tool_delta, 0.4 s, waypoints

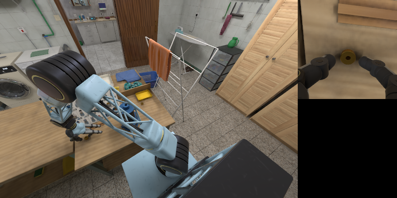R -517 795 319, 1 100 0, 87 -1 50, 41, tips 0 -33 176, 30 125 157, 0 31 178, -30 124 157. Base. Camera 1631, 0 73 68, 100 0 0

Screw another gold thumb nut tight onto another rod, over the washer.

R500499514500500500469t500511500i500500500m500489500r500500500
